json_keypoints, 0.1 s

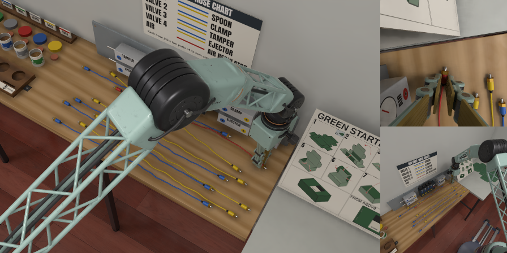R 822 -455 876, 0 0 -100, -93 38 0, 11. Base. Camera 33 -484 2098, 54 20 -82, 42 -91 5
{"arm": {"points": [822.0, -454.6, 996.2, 836.7, -460.6, 876.2, 808.0, -448.9, 876.2]}, "base": [0.0, 0.0, 0.000]}

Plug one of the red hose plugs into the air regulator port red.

{"arm": {"points": [822.0, -454.6, 999.2, 831.6, -458.4, 879.3, 813.0, -451.1, 879.2]}, "base": [0.0, 0.2, 0.000]}
